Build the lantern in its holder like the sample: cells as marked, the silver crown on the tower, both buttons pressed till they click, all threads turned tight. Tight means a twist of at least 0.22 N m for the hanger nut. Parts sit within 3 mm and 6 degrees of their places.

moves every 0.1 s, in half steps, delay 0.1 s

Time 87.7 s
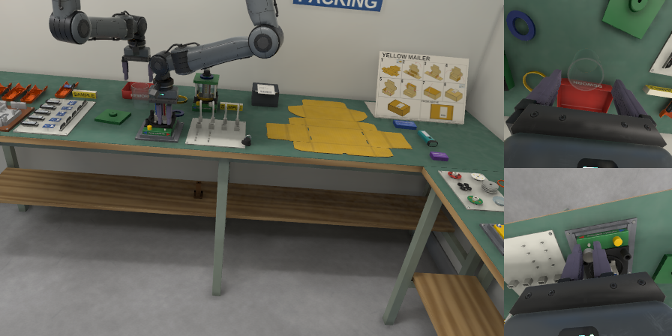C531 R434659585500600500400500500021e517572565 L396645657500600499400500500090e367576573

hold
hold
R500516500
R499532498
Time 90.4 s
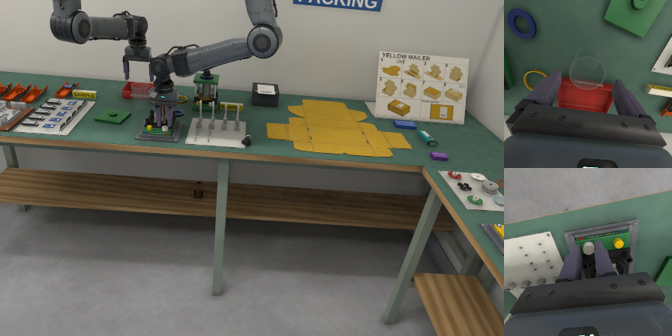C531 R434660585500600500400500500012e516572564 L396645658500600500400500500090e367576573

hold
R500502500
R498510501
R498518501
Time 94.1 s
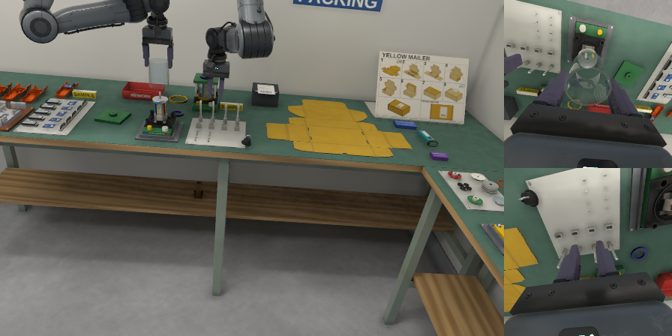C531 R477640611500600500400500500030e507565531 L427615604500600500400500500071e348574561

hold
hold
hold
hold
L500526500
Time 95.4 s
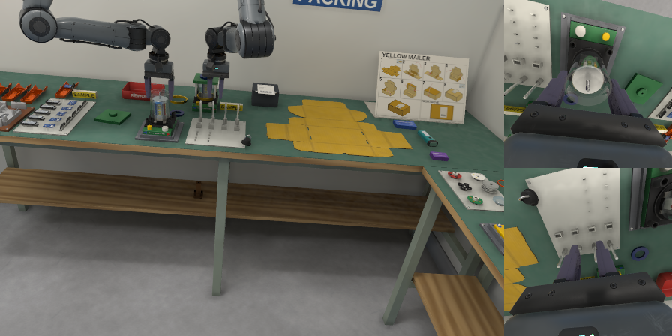C531 R477640612500600500400500500030e507565531 L427644603500600500400500500071e348574562

L500520500
hold
L500502500
hold
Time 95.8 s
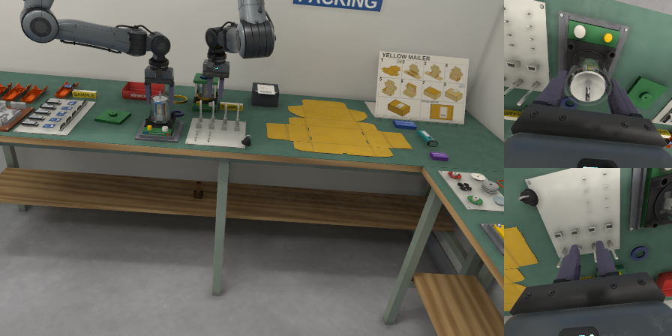C531 R477640612500600500400500500030e507565531 L427647603500600500400500500071e349574562

hold
hold
L501502502498500501513
hold
L500502500500500500500
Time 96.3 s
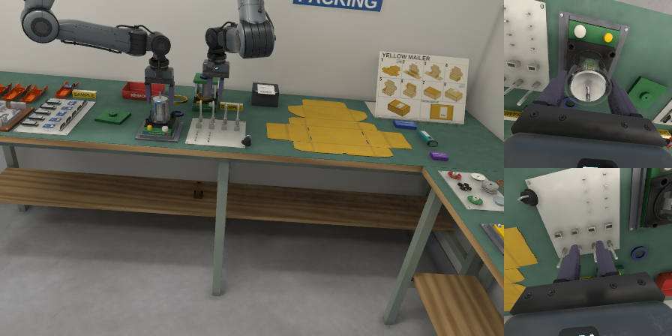C531 R477640612500600500400500500030e507565531 L427647604500600500400500500071e350574561

hold
hold
hold
R497500503500500500492 L500494500
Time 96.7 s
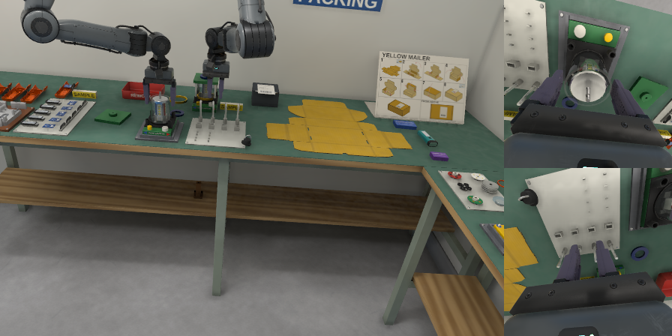C531 R477640612500600500400500500030e507565531 L427647604500600500400500500084e349574562

R481502520 L500466500
R464506540 L498436501500506500500
R448510562 L499430509500528500500
R441514568 L500440515500554500500
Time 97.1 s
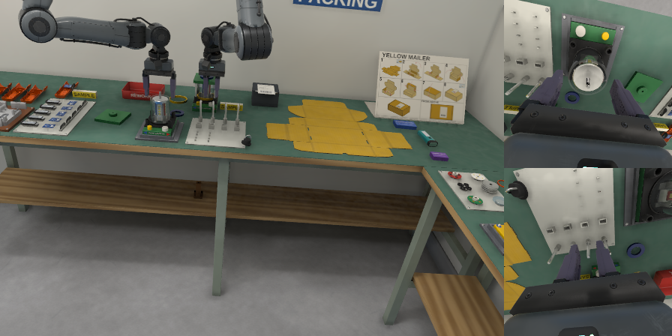C531 R470641620500600500400500500022e505569541 L427636604500600500400500509084e348573560

R453516558 L502458529500578500500
R467514537 L502476541500594500500
R484508517 L504492547500602500500
L503504549501604502503
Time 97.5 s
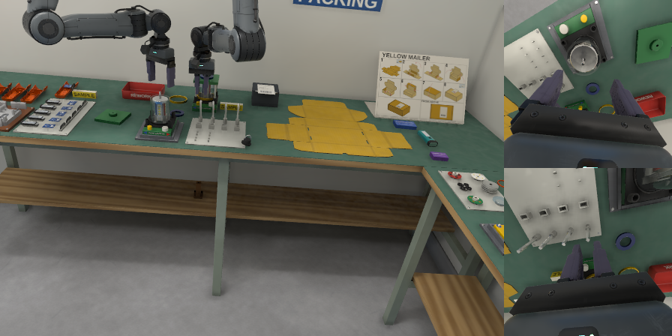C531 R462644629500600500400500500022e502573552 L428630613501600500429500571084e356574558

L503512551501602502500
L503514551500602500500
L501514552500602500500
L501514552500602500500
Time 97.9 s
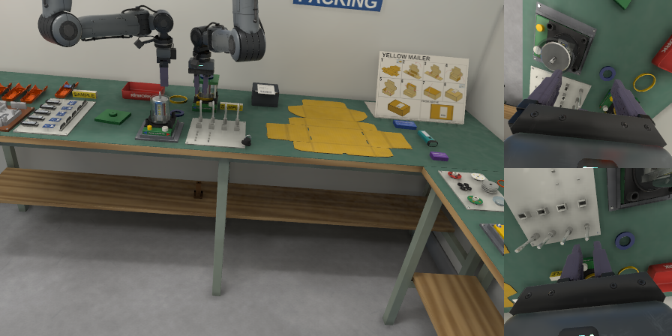C531 R462644629500600500400500500022e503573551 L428633624500600500501500600087e366576563

L503514551500602500500
L503514551502600499500
L505514551505600490500
L507514550510598478500
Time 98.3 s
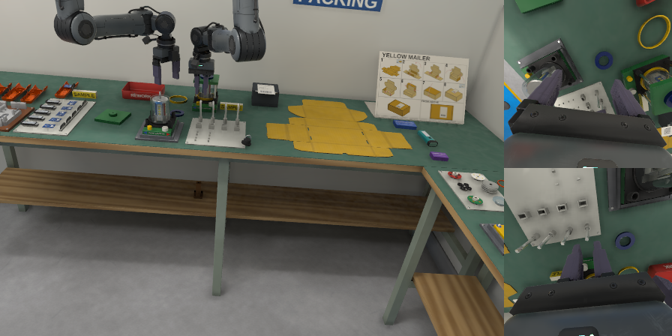C531 R462644629500600500400500500022e503573551 L429636636504600501571497570087e372576574

L509514550515596474500
L507512550520596477500
L505512551526592482500e409476584
L505514551532582482500e419472564
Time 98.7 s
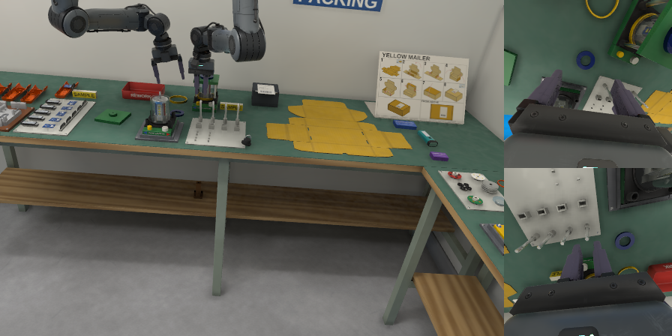C531 R462644629500600500400500500022e503573551 L431639647523597506597477502087e356573592

L509520570538552482500e429474542
L510524595547522482500e446478527
L508524600551502489500e465486515
L501524592556490500500e486492510
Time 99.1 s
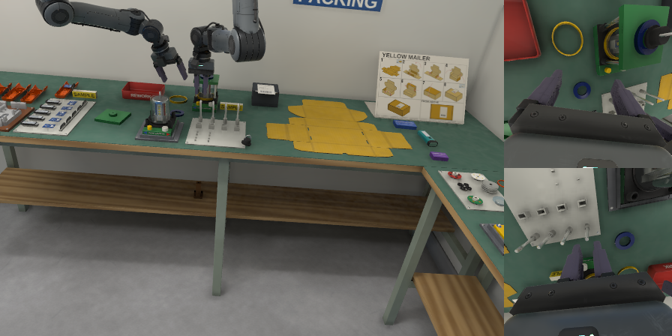C531 R462644629500600500400500500022e502573551 L433644666536588530591473469087e345568600

L500528582558486505500e510498512
L497536566557486510500e539506511
L495542552558484514500
L495544537550486512500
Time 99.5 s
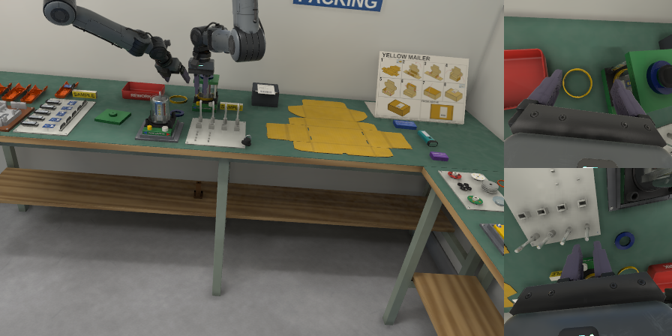C531 R462644629500600500400500500022e503573551 L433652681525570567595493471087e353569602

L498546520529492506500
L496538507511494503500
L496520499504496501500
hold
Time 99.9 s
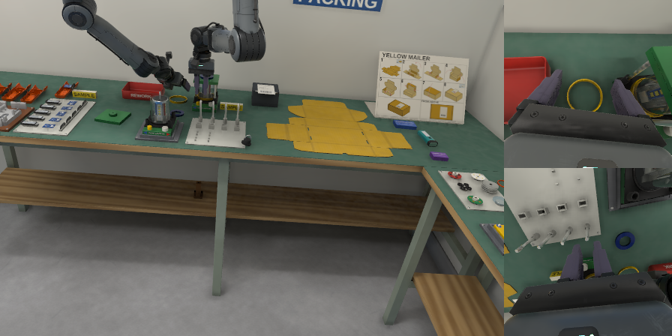C531 R462644629500600500400500500022e503573551 L432660684520561577597500474087e365571602

hold
hold
L503524497
L505548496
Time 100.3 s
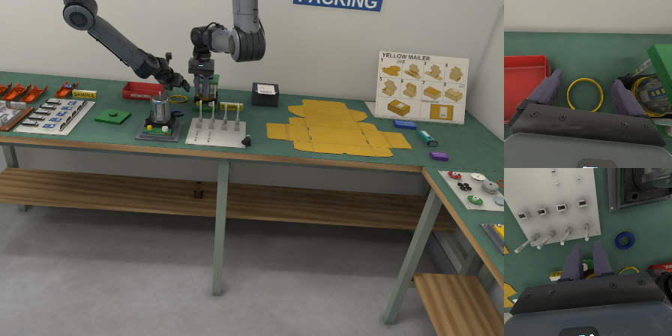C531 R462644629500600500400500500022e502573551 L432662684520560577597500474087e367571602

L505552496
L501544498
L498526499
L498508501500500500486
